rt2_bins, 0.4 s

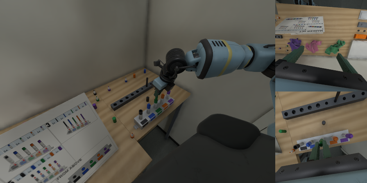R 467 -334 151, 26 4 -97, 17 -98 1, 12. L 464 374 490, 0 0 -100, 0 100 0, 110. Base. Head -31 42. Camera 183 -43 523, 63 -38 -67, -51 -86 0

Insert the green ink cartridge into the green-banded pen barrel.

0 128 128 103 128 129 128 255 128 128 128 128 128 128 0 128 128 128 128 128
